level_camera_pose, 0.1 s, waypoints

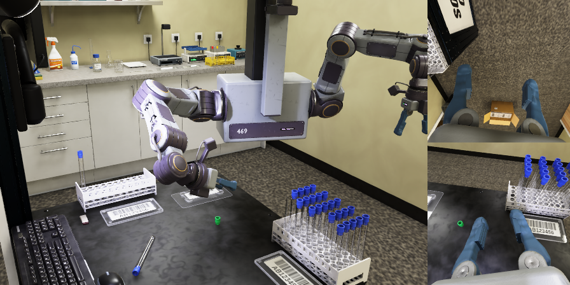R 34 458 907, 71 48 52, 68 -27 -68, 32. L 563 354 1052, 0 100 0, 98 0 18, 72. Base. Camera 673, 0 35 94, 100 -1 0
R509614477571548552568473432032 L641589513500600500598500518072 B500500500

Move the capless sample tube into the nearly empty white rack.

R519624477586523545549484414032
